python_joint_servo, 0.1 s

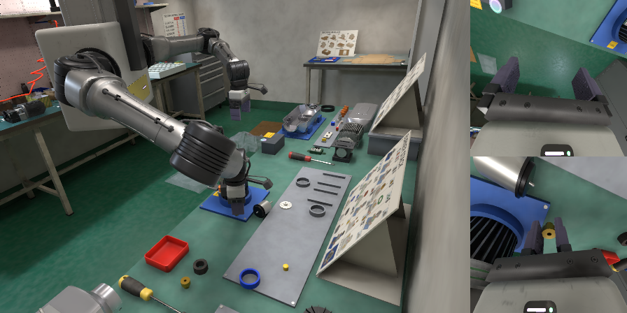R joints 72 36 -118 112 59 -62 87, 377 -150 49, 0 0 -100, 1 -100 0, 22. L joints 90 58 -108 126 79 -75 48, 400 250 232, 0 0 -100, -38 -92 0, 94. Torso joints 453. Base. Camera 430 -943 637, -5 89 -45, 100 2 -8
right.servo_j([1.252, 0.621, -2.054, 1.950, 1.027, -1.084, 1.518])
right.gripper.move(0.022)
left.servo_j([1.572, 1.004, -1.892, 2.206, 1.379, -1.317, 0.832])
left.gripper.move(0.094)
torso.move(0.453)
base.move(0.000, 0.000, 0.000)

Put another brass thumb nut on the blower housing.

right.servo_j([1.374, 0.657, -2.030, 2.079, 1.122, -1.158, 1.518])
right.gripper.move(0.000)
left.servo_j([1.573, 1.004, -1.891, 2.206, 1.380, -1.318, 0.831])
